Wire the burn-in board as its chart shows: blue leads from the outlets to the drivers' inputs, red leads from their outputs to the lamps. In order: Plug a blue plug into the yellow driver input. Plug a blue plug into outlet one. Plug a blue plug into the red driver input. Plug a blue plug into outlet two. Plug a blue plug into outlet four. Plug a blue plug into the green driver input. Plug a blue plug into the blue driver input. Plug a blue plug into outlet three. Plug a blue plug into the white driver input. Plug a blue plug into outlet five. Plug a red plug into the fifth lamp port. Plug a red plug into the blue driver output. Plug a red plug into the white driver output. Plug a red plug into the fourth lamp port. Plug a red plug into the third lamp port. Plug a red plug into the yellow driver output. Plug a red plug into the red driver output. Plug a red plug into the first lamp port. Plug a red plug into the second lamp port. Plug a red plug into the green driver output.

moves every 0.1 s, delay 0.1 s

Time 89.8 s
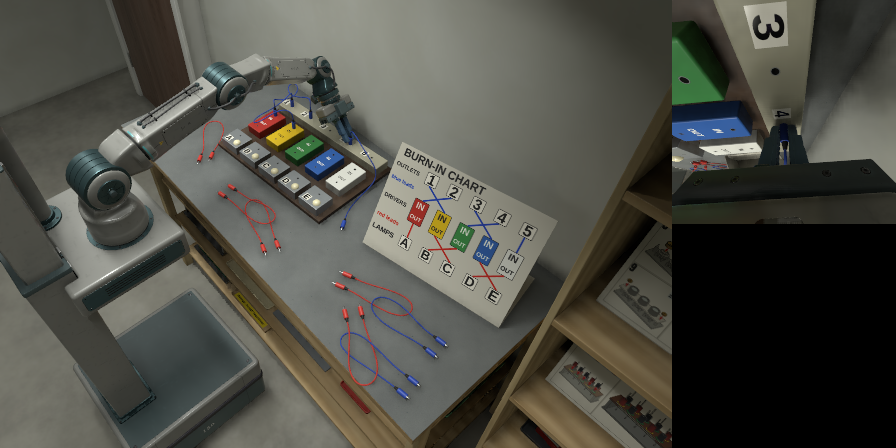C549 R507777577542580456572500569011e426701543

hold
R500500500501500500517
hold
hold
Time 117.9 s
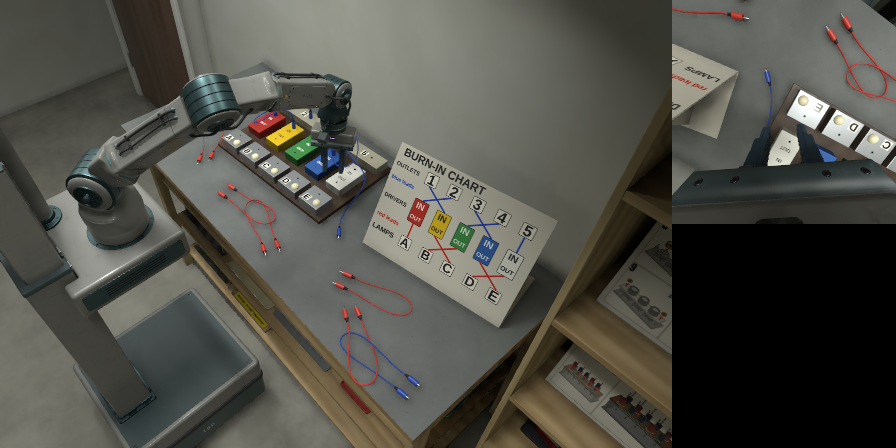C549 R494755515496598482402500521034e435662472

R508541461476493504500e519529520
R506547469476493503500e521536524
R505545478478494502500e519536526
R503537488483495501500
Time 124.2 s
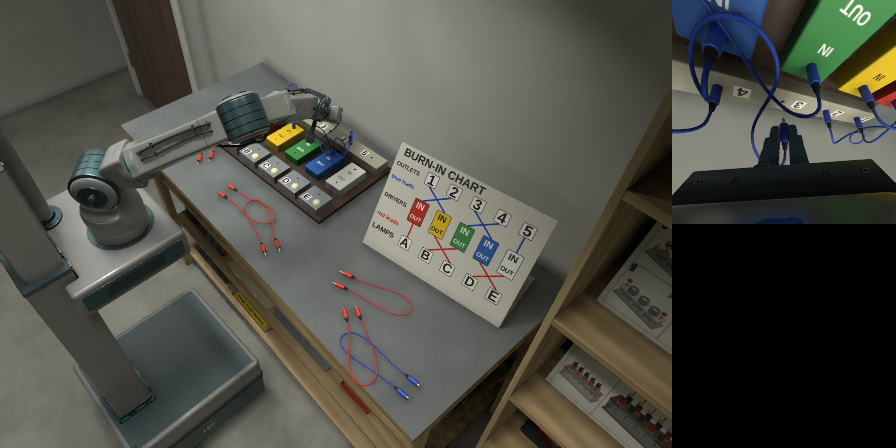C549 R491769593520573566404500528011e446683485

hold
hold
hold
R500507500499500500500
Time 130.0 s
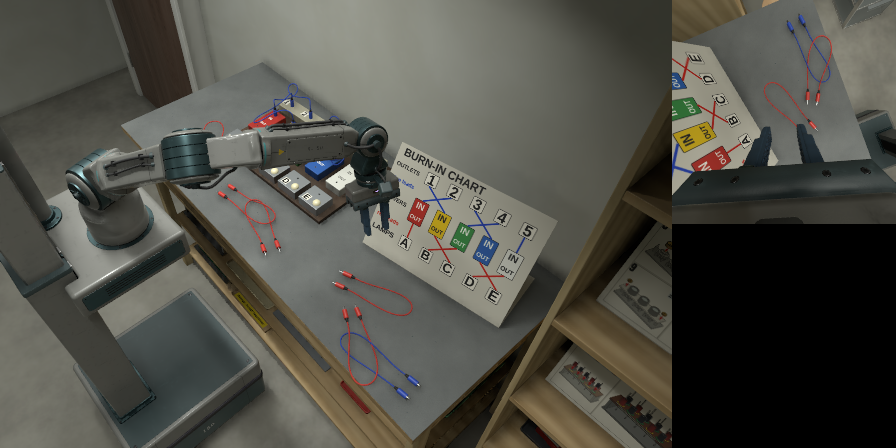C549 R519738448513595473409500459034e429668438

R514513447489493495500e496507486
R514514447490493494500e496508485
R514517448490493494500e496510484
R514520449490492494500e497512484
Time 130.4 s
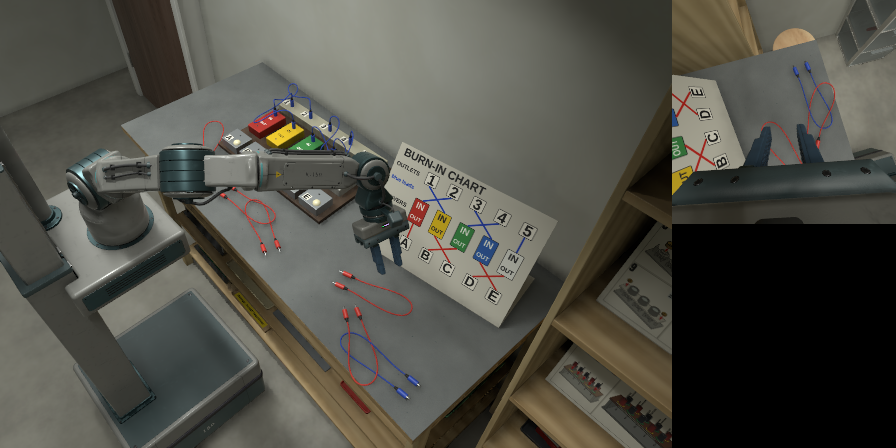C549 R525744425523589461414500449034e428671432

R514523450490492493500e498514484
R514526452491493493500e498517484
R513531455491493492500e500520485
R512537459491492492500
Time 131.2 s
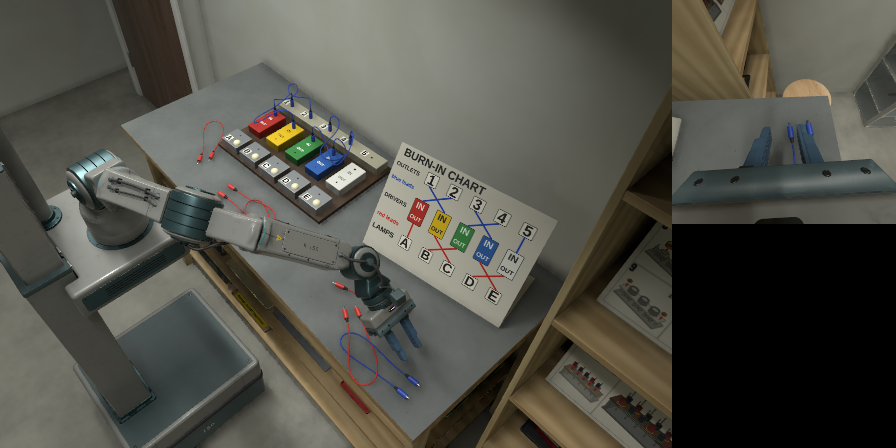C549 R535772389550569447428499431034e429688421

R502522493496497496500
R501510498
hold
hold
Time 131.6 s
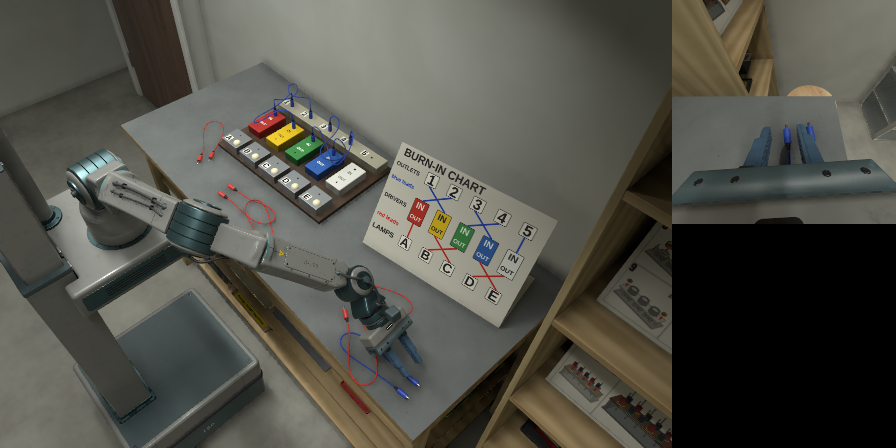C549 R536780386555564446430500428034e430695419

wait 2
R501509497500499500490
R503518494
R503523493
R502520496
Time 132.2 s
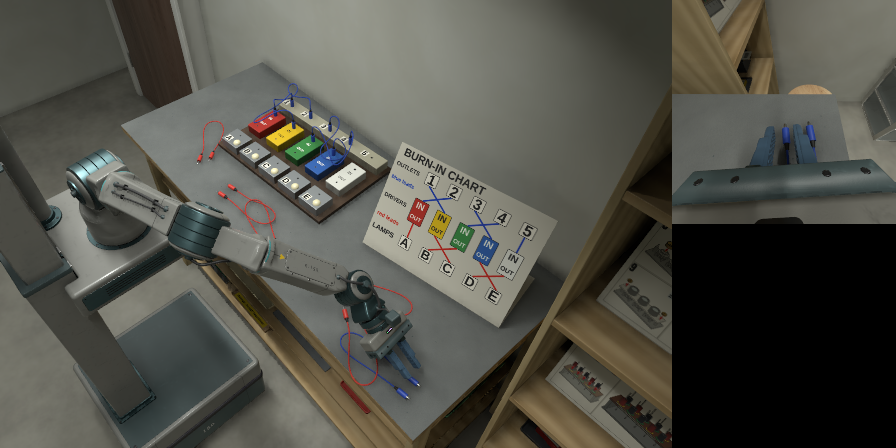C549 R537784385555564447431499428024e431698419

R501515498
R500510499501500500500e500510497
R500505500
hold
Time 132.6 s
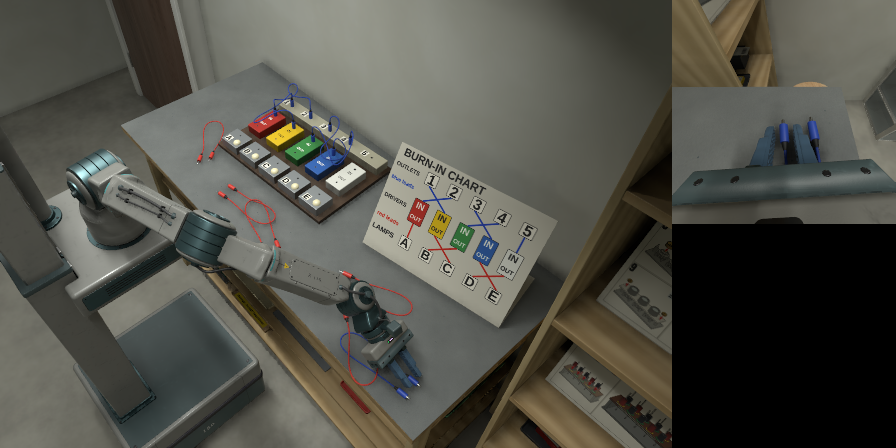C549 R538790384556564447431500427024e432704419

R499504500500500500500
hold
hold
R499501500
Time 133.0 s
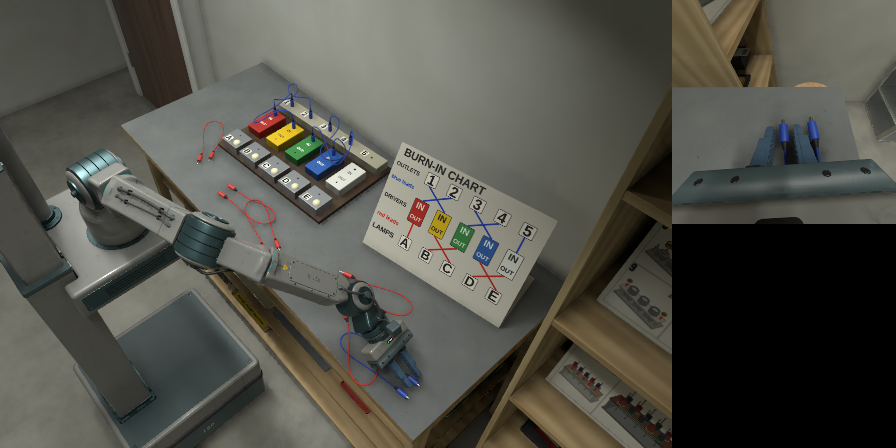C549 R538790384556564447431500427024e432704418

R499500500
R499499500
hold
hold
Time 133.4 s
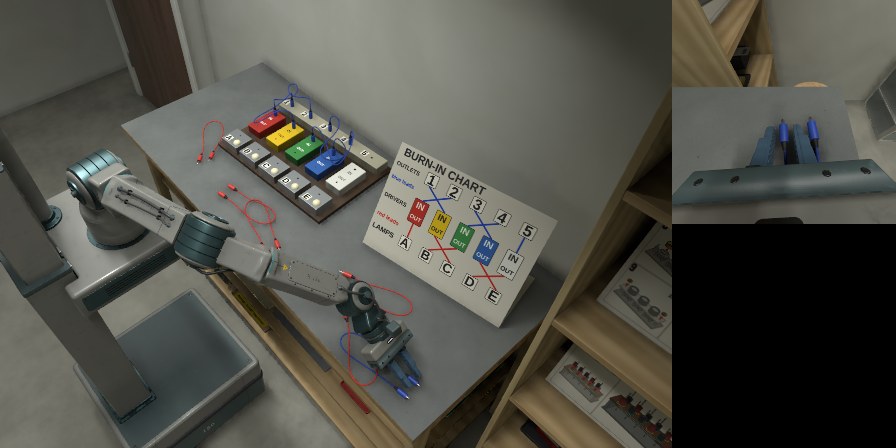C549 R538790384556564447431500427024e432704418

hold
R500499501500500500476
hold
hold
hold
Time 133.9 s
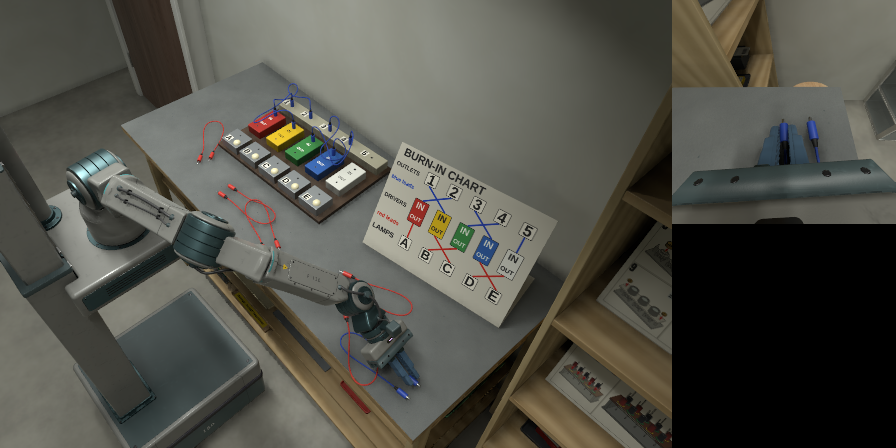C549 R537790384556564447431500427011e432703418

R500500500
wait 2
R500488501
R498477505501500501500
R493469518504501504500
R488470531506502506500e493467505
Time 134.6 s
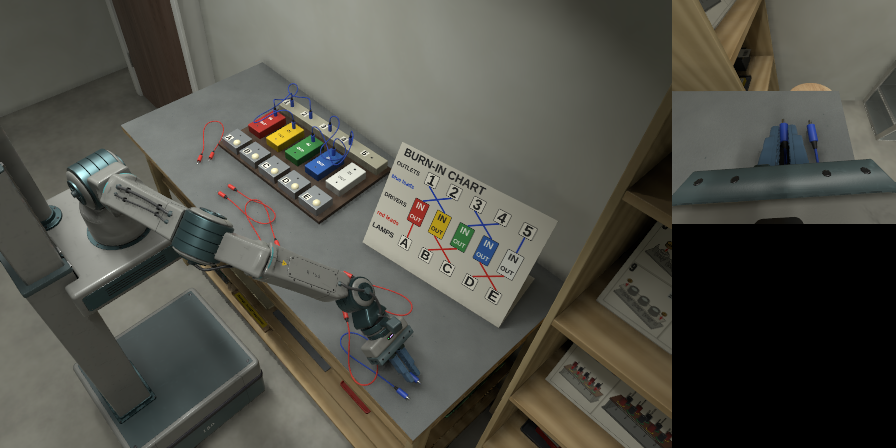C549 R537785384555565448431500427011e431699418

R486473541507502508500e493469506
R483478544509503509500e494473507
R482480545509503509500e494475508
R480481544509503509500e494477507
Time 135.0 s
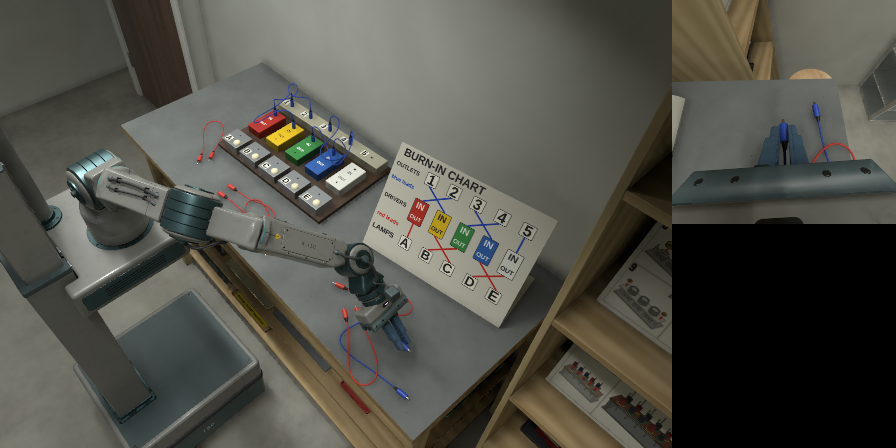C549 R531774400547575453429500430011e428686421

R477482543509504509500e493478506
R476483541510504509500
R474484540510504509500
R473484538509504508500
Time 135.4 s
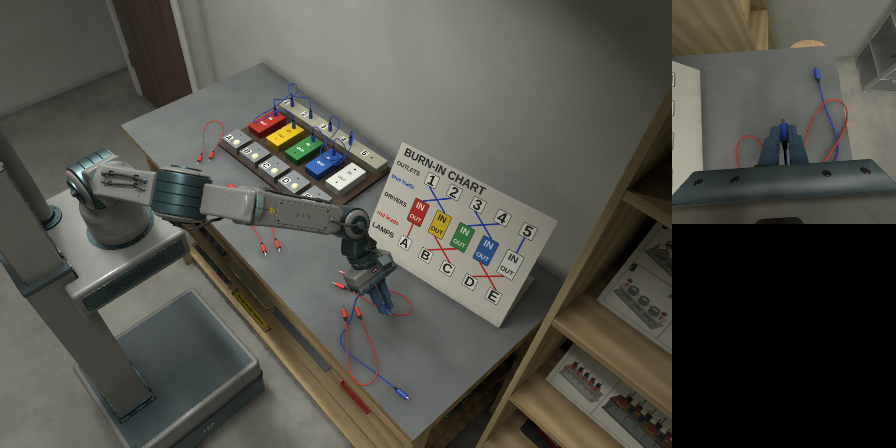C549 R522766418535586461425500434011e425676424

R472484537509504508500e489484502
R471483537510505508500e489486500
R471481535510506507500e489485501
R471477532510508507500e488484503
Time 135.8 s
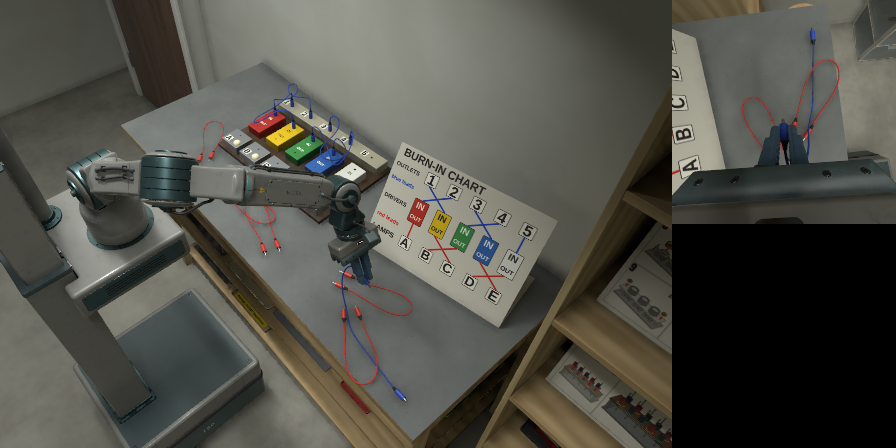C549 R510759434523593472421500438011e421669425

R472473528510510507500e486483503
R473468525510512507500e485483503
R474463520510514506500e483482502
R476460515510516505500e481481502
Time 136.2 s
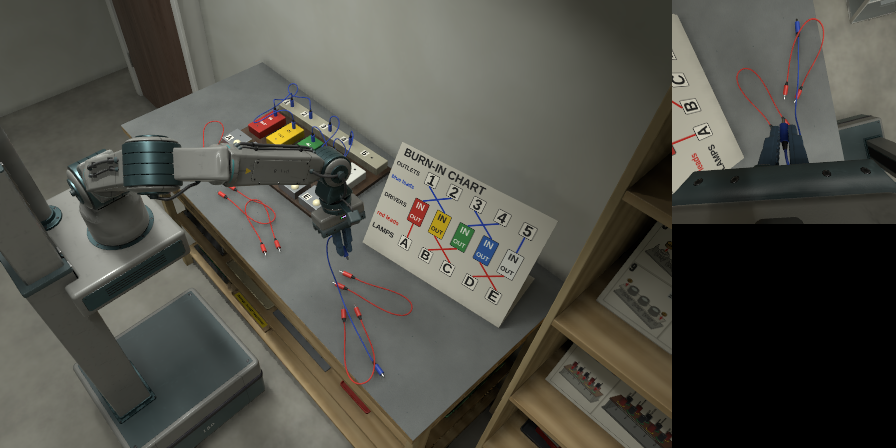C549 R498748446511598483413500450011e415661427

R478458509509517504500e480481502
R480456506508518503500e479481503
R481455503508519502500
R483454500508520502500
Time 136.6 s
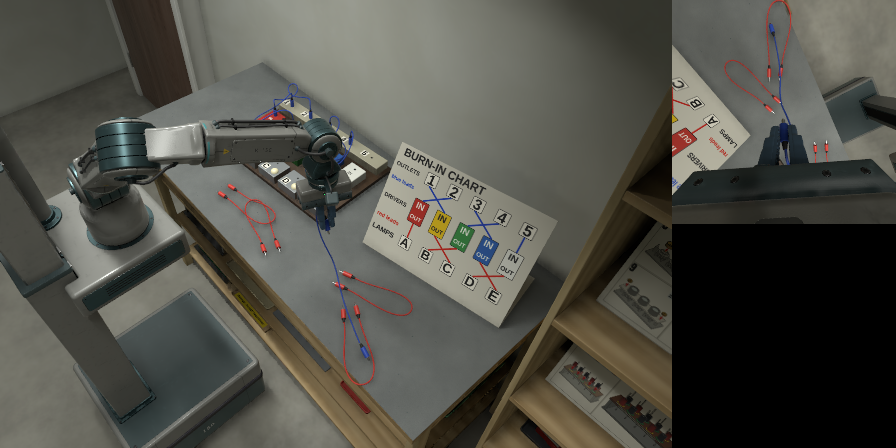C549 R489730451502600494404501473011e406652428

R484454498508520502500
R484454499507520501500
R483454499507519500500e475484507
R484455499507519499500e476486507
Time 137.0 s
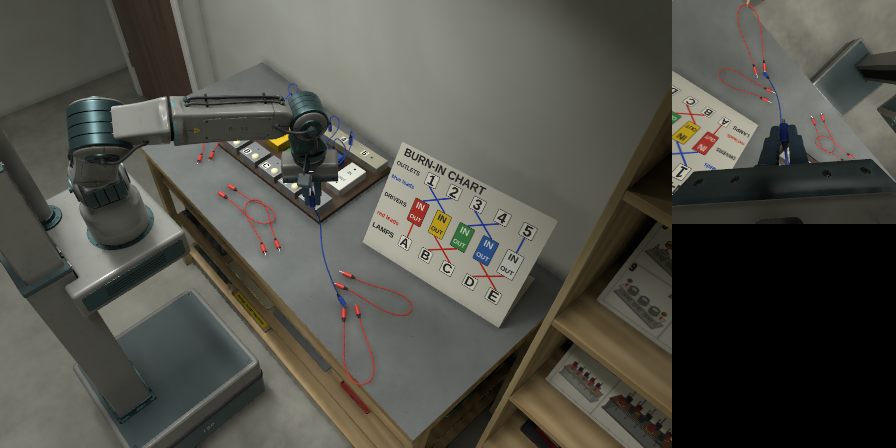C549 R482710450501600504400500502011e395644431

R486462499506516500500
R490471500505512500500
R495485501503506500500
R499495499
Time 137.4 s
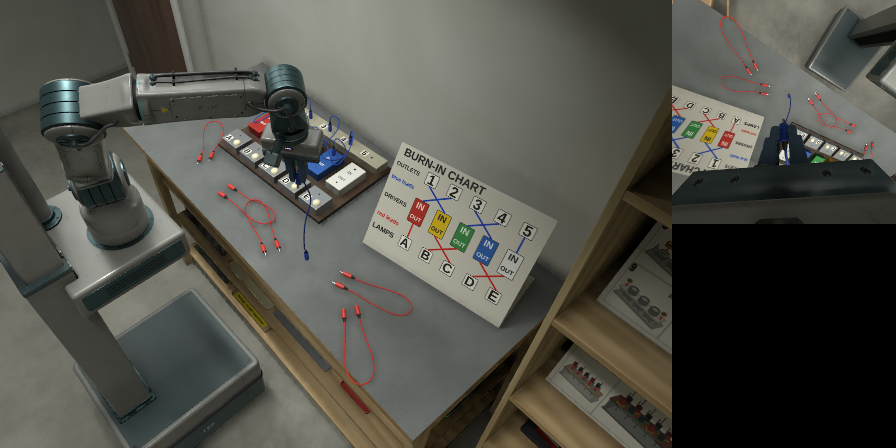C549 R476694450504599512403500525011e386639434

R500500499500500500500
hold
hold
hold
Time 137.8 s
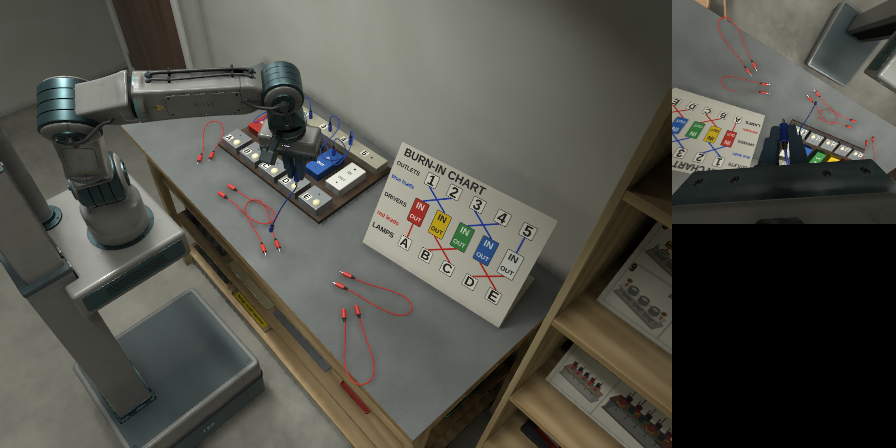C549 R475693450504599513404500527011e386638434

hold
hold
hold
hold
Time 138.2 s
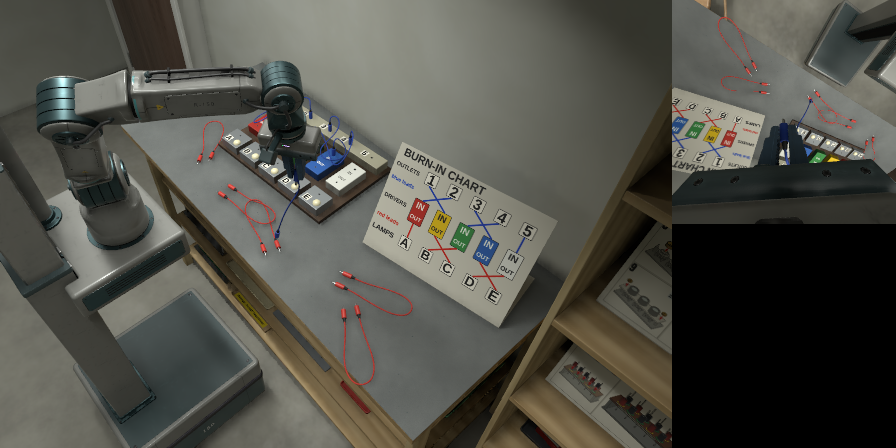C549 R475693450504599513404500527011e386638434

hold
hold
hold
hold
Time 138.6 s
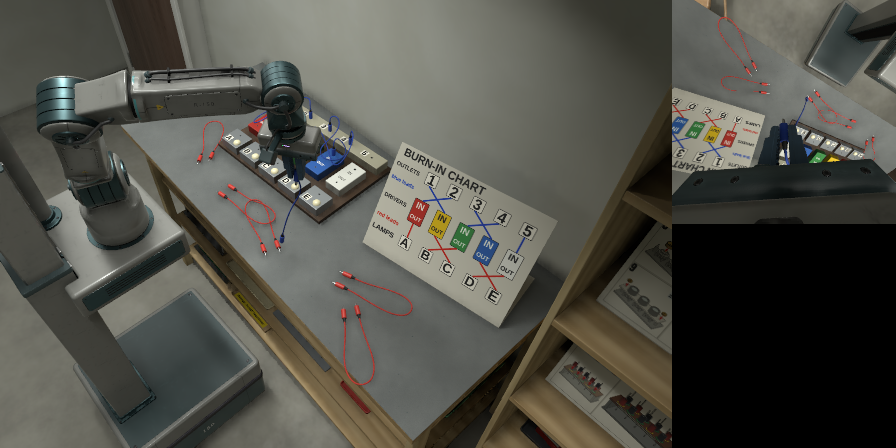C549 R475693450504599513404500527011e386638434

hold
hold
hold
hold
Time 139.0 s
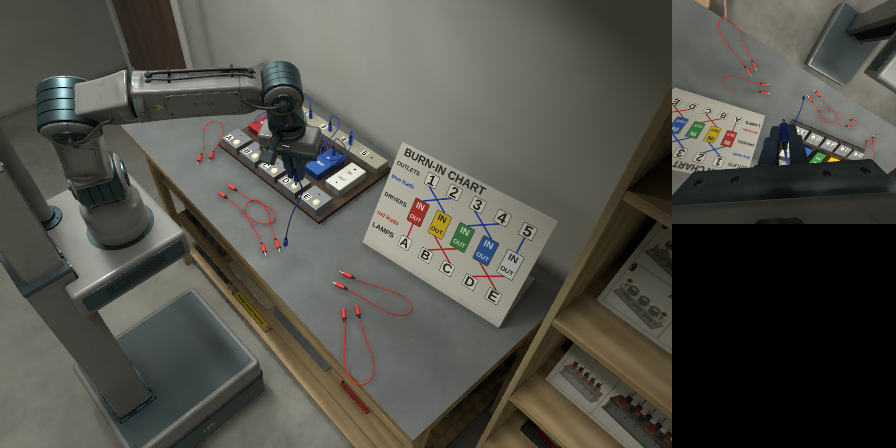C549 R475693450504599513404500527011e386638434

hold
hold
hold
hold
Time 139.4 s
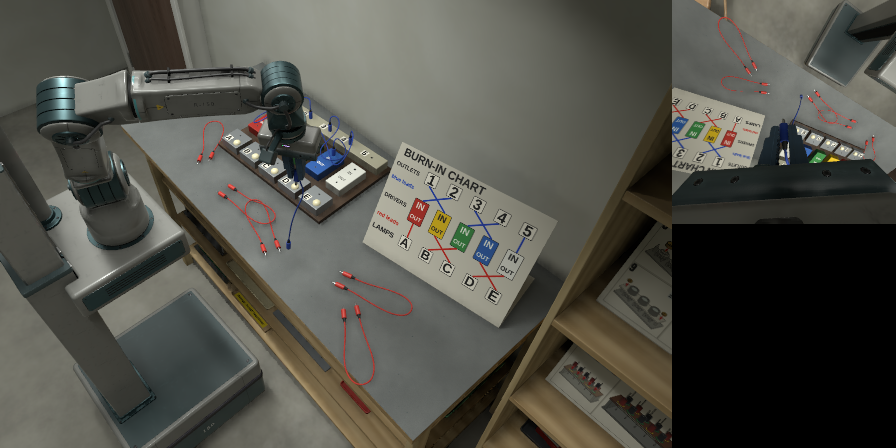C549 R475693450504599513404500527011e386638434

hold
hold
hold
hold
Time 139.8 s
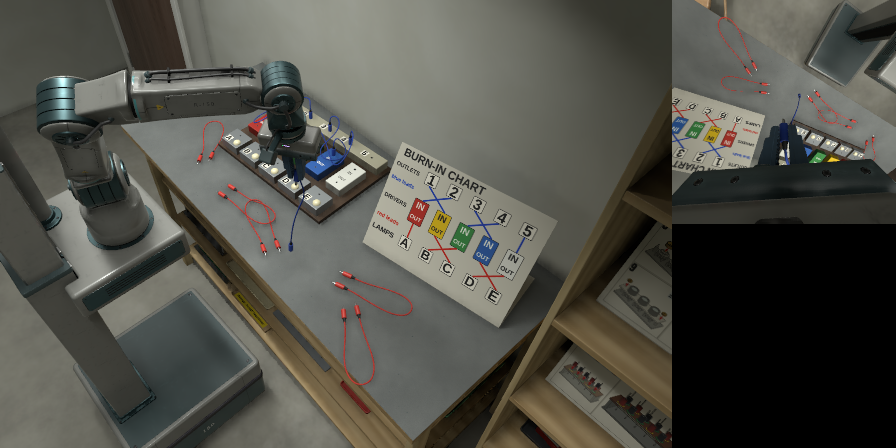C549 R475693450504599513404500527011e386638434

hold
hold
hold
hold
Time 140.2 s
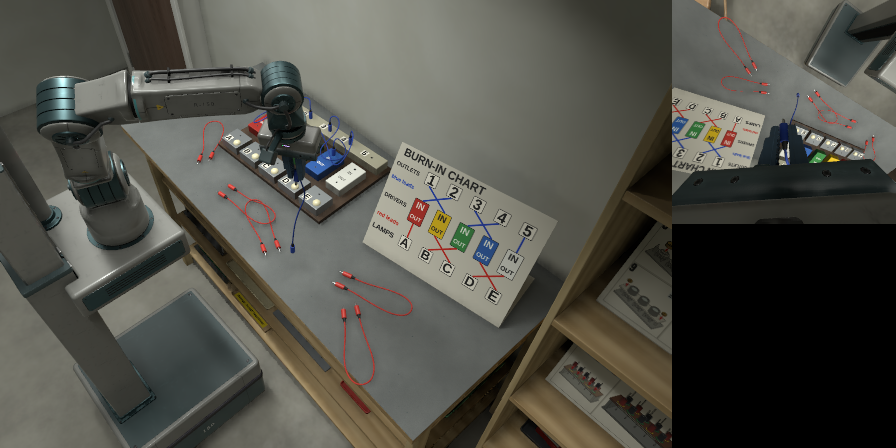C549 R475693450504599513404500527011e386638434

hold
hold
hold
hold
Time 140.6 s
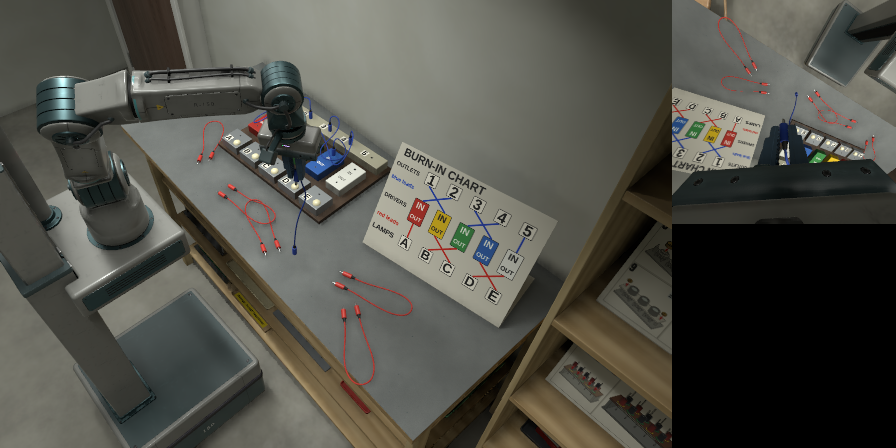C549 R475693450504599513404500527011e386638434

hold
hold
hold
hold
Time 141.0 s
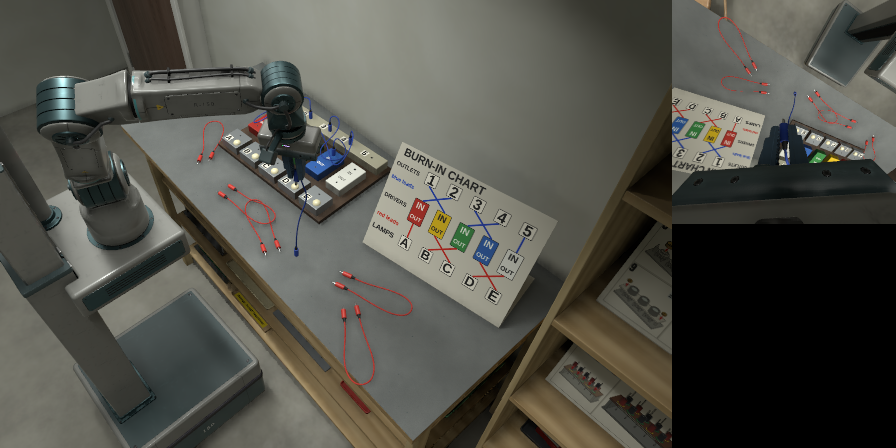C549 R475693450504599513404500527011e386638434

hold
hold
hold
hold
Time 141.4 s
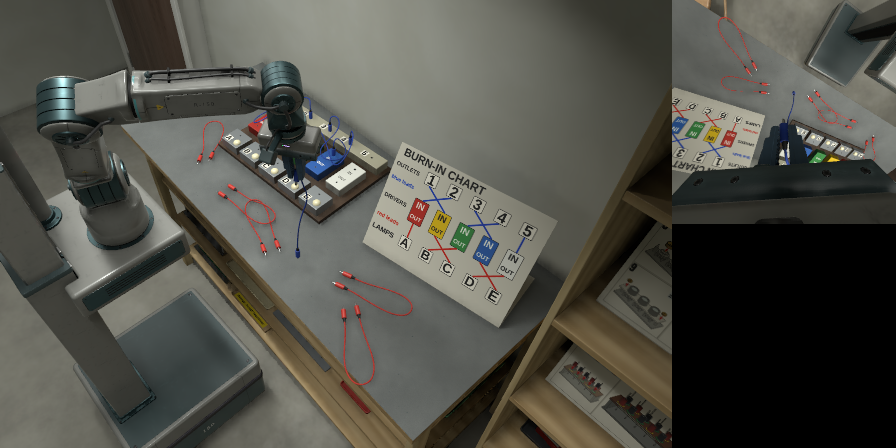C549 R475693450504599513404500527011e386638434

hold
hold
hold
hold
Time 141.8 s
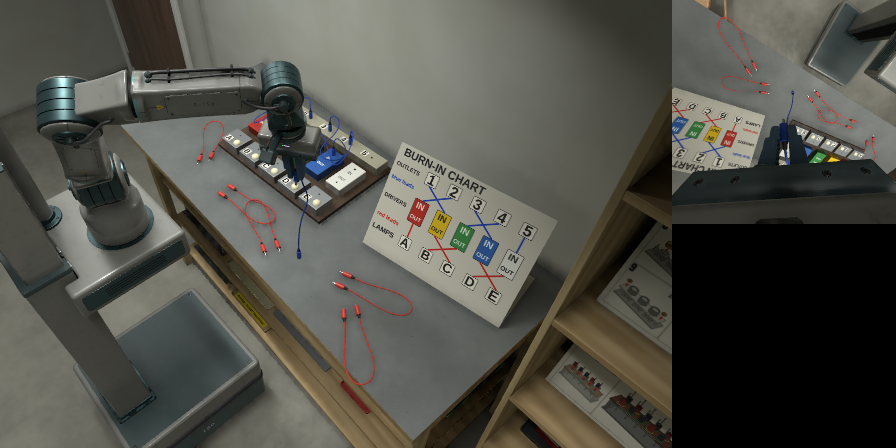C549 R475693450504599513404500527011e386638434

hold
hold
hold
hold
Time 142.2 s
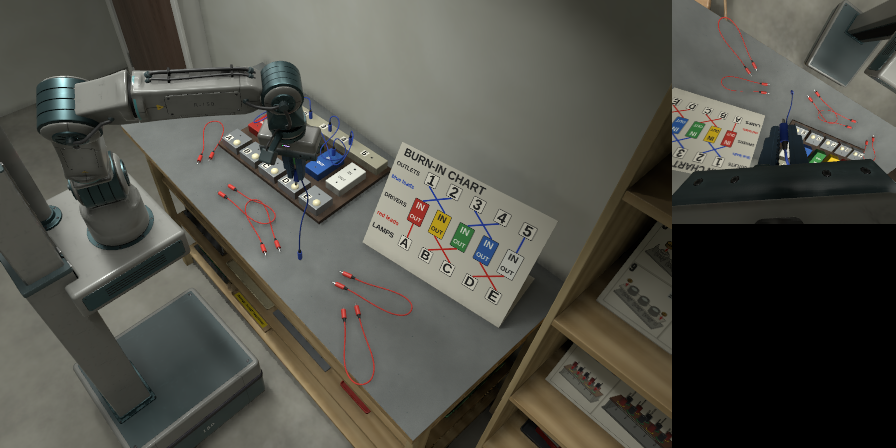C549 R475693450504599513404500527011e386638434

hold
hold
R502510504502500499500
R504521510503500499500
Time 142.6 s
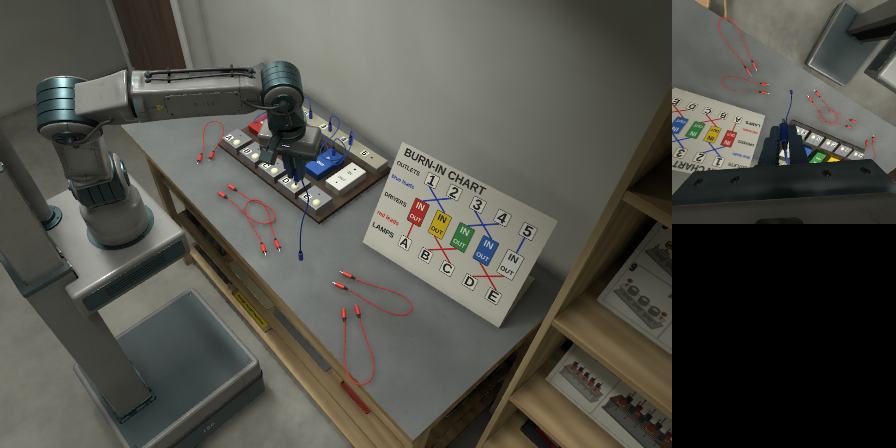C549 R475693450504599513404500527011e386638434

R506532516505500499500
R509539523506500498500
R511541530507501498500
R512539535508500498500e517513489
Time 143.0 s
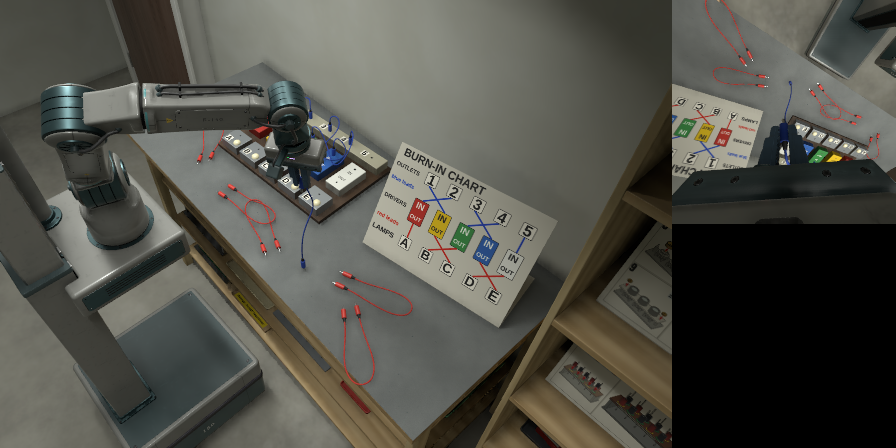C549 R478706457506598520404500527011e388641431

R514535540508500497500e521515491
R516532543507500497500e524514496
R517529548507500498500e528514502
R518526551507500498500e530514505
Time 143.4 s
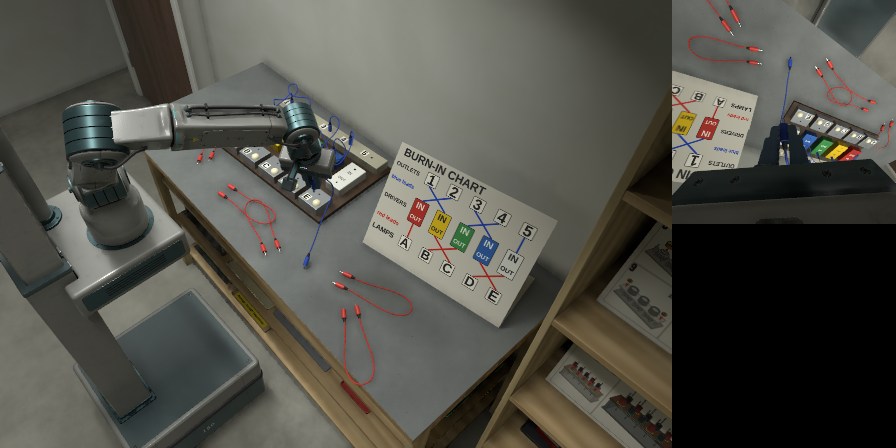C549 R484721473509595530404500527011e397647429

R519525551507500497500e531515508
R518525550506500497500e532517510
R518525551506500498500
R519524551507500498500
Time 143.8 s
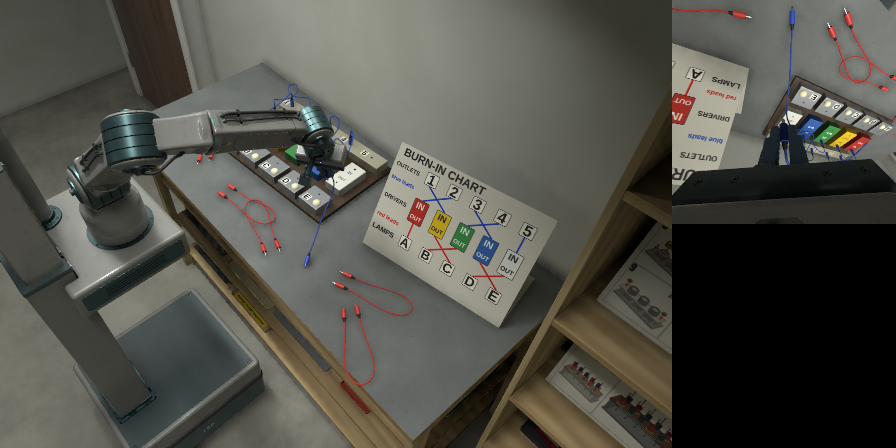C549 R491733495511591539404500527011e411653432

R519524551507501498500
R519524551507501497500
R519524551507500497500
R519525550507500498500
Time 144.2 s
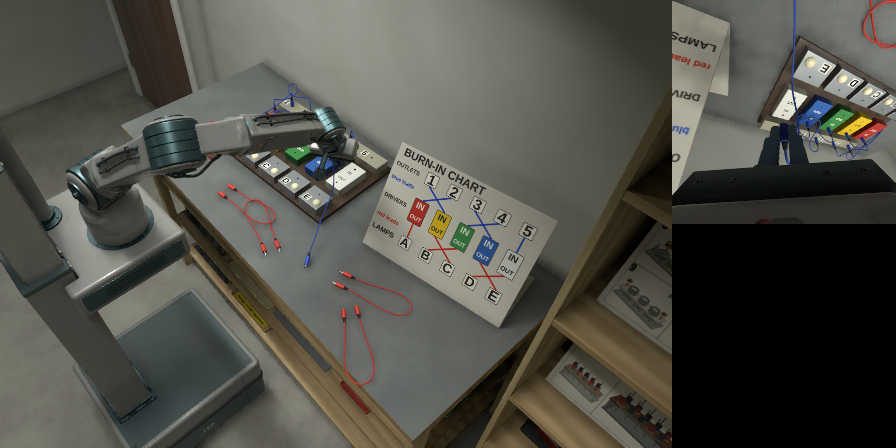C549 R499743516513587548404500527011e425662439

R519525550507500498500
R518527549506500497500
R515533541506501497500
R512539531507501498500
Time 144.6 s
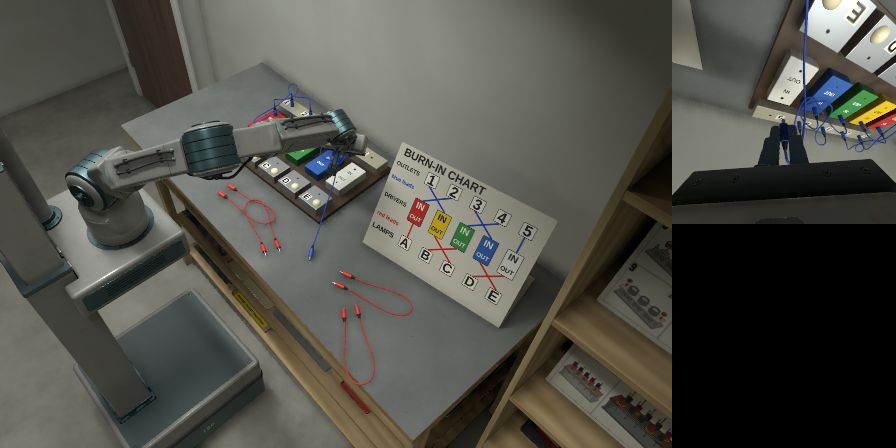C549 R507755538515582556404500527011e438674450

R508536517506500498500
R504527506504500498500
R501514500
hold
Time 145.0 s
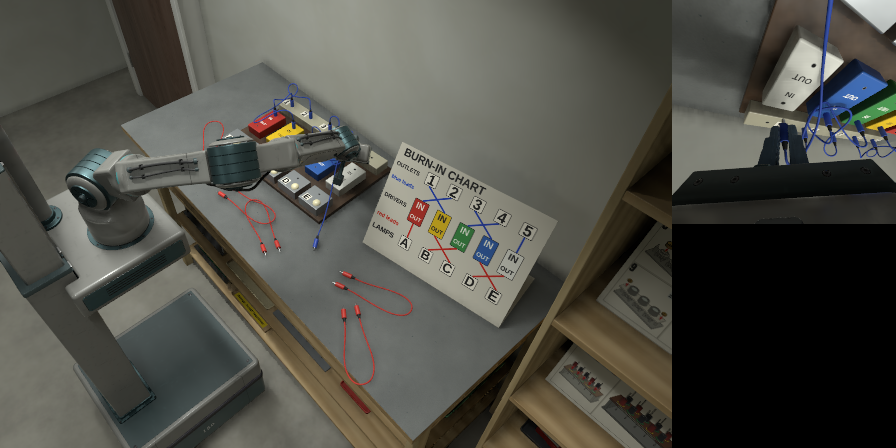C549 R510769547518576562404500527011e445686453

hold
hold
hold
hold
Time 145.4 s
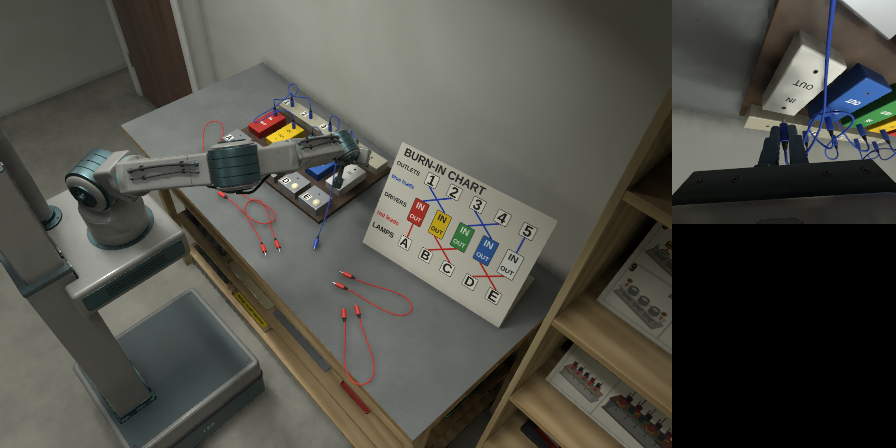C549 R510770547518576562404500527011e445687453

R499506501
R499511501
R499512500499500501500
R500510500
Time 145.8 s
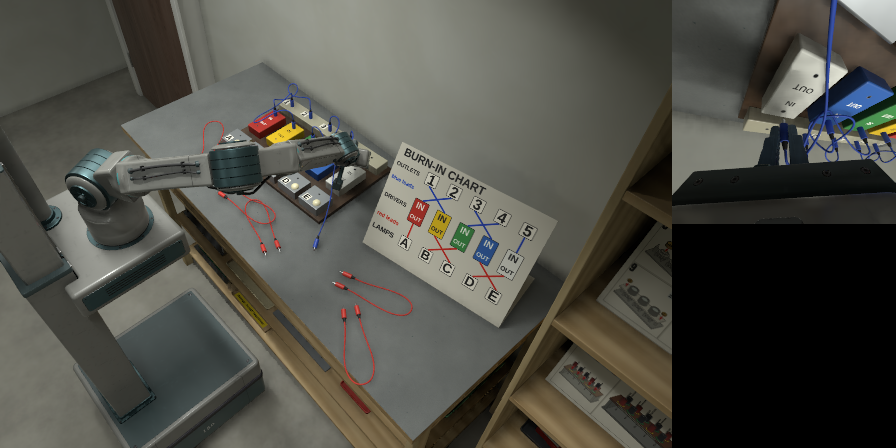C549 R510773547518576562404500527011e445688453

R500508500500500500500
R500507500
hold
R500503499
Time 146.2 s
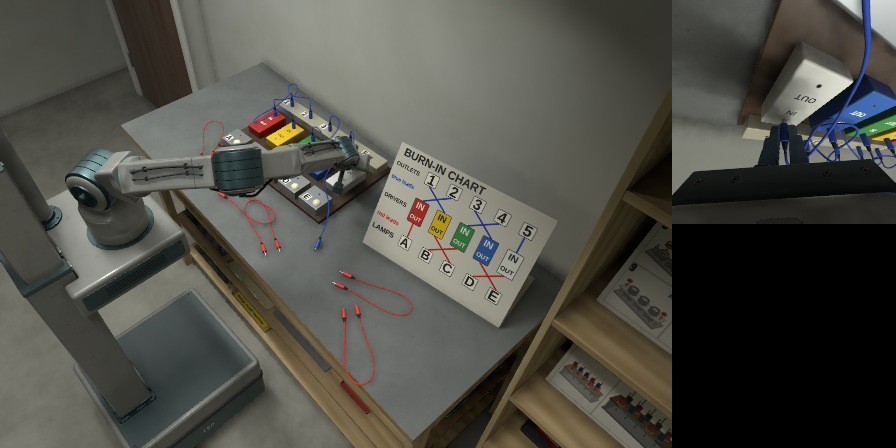C549 R510776547518576562404500527011e446690454

hold
hold
hold
hold
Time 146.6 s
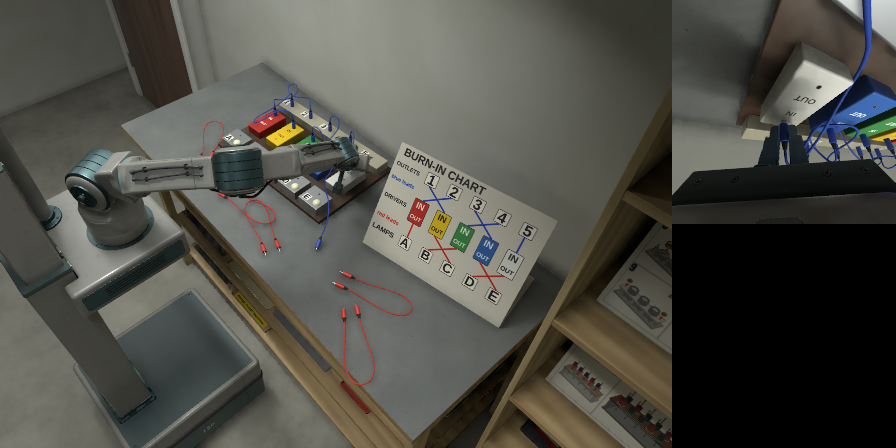C549 R510776547518576562404500527011e446690454

R500505499
R500508499e502506499
R500510500
R500511500
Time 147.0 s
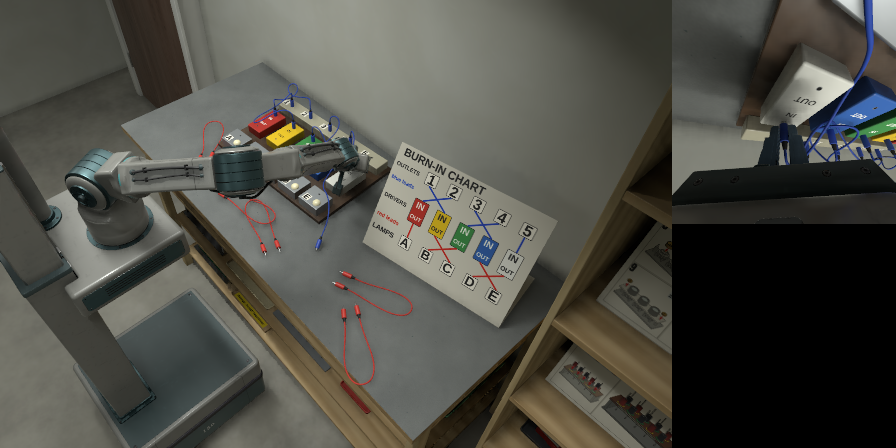C549 R510777547518576563404500527011e447691453

hold
hold
R500503499
R500499499
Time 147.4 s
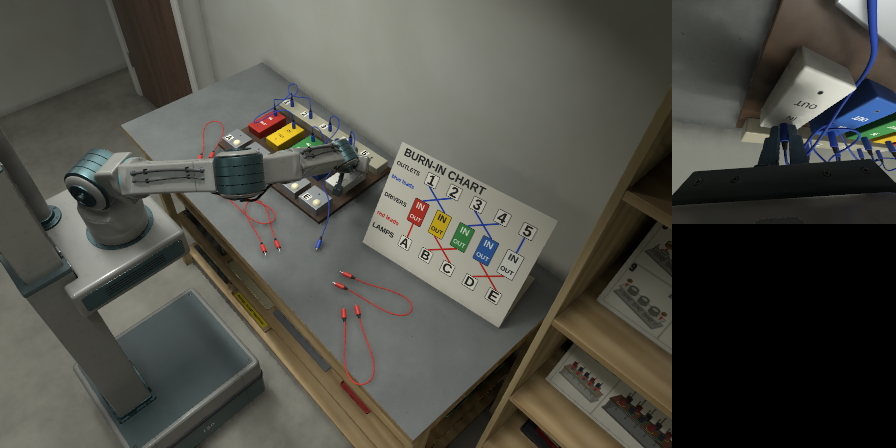C549 R510778547518576563404500527011e447692453

hold
hold
hold
hold
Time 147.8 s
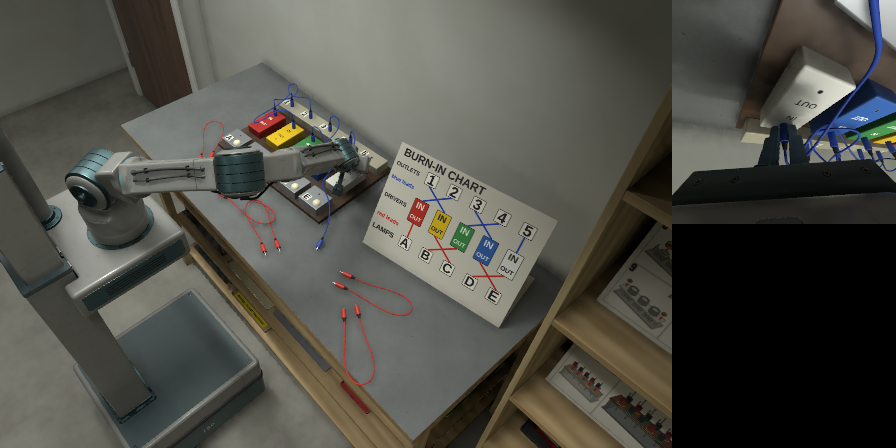C549 R510778547518576562404500527011e447692454

hold
hold
R500498499500500500517
hold
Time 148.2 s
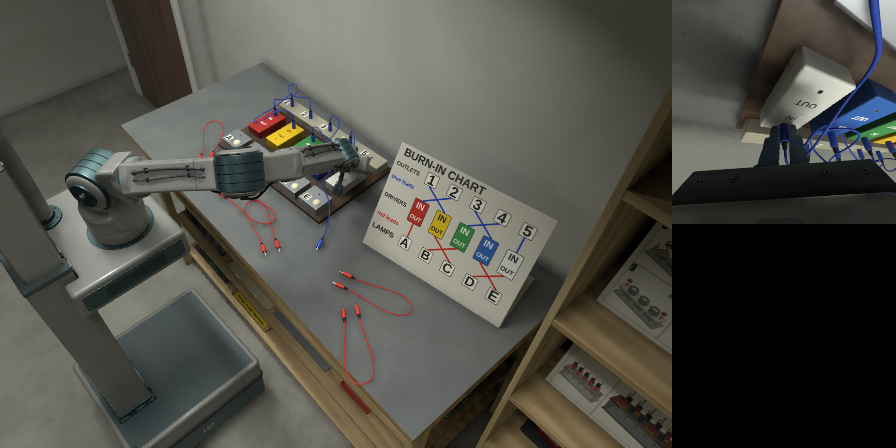C549 R510778547518577562404500527011e447692454

R499499500
hold
R499497498
R497489491499500500500
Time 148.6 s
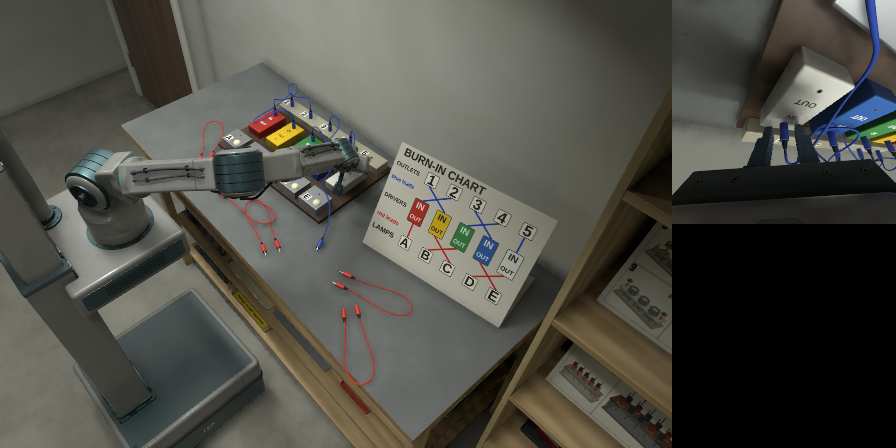C549 R509777547518577562404500527028e447691453

R495478483495501501506
R492467477488501504500
R489463473482501506500
R487466468477502507500
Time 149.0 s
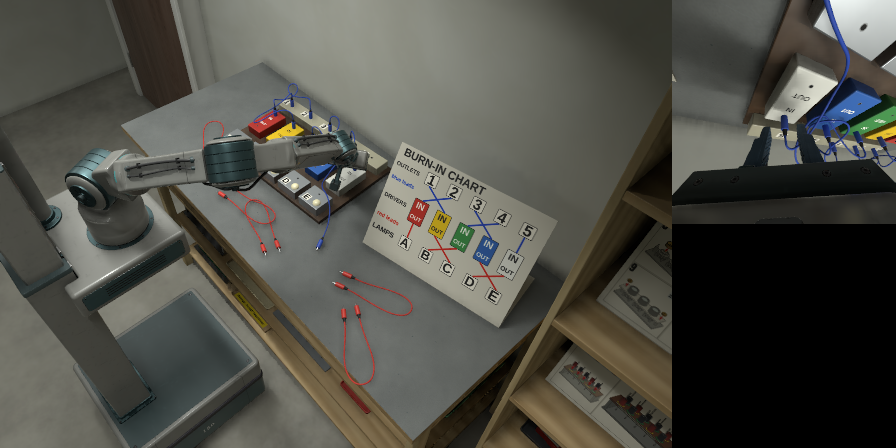C549 R508769540516582555404500528034e442681453

R485473463475502508500
R483482459474502509500
R481490456474502509500e488479520
R480497454474502509500e492486518
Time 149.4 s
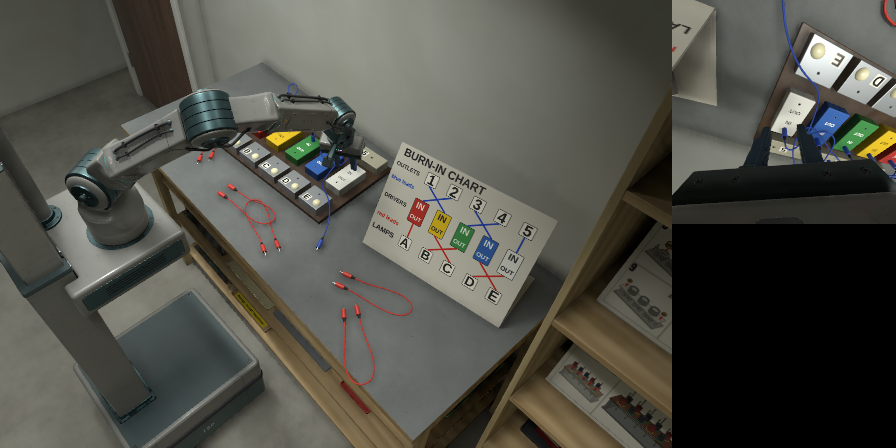C549 R501757525508597524405500531034e434662463

R480504454474503509500e496492519
R480511455473503510500e502499520
R481517457473502510500
R482524460474502510500
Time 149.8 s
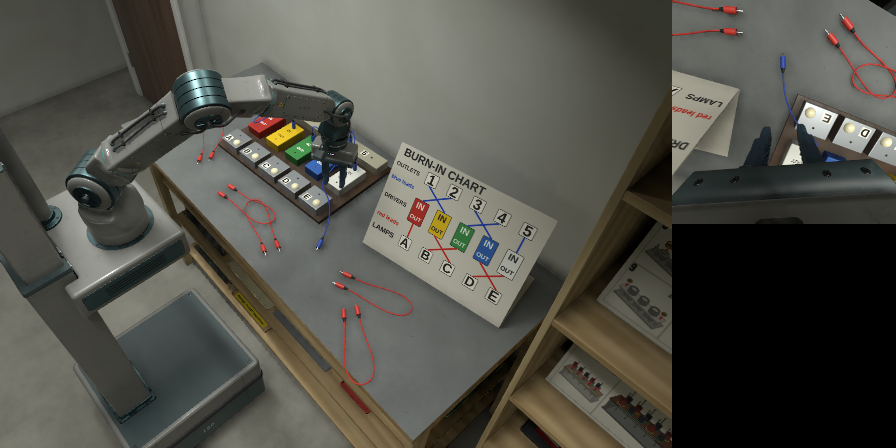C549 R493758506495599487406500535034e432658470

R484531465474502510500
R487538472475502511500
R491540480477502510500
R495535487481502508500
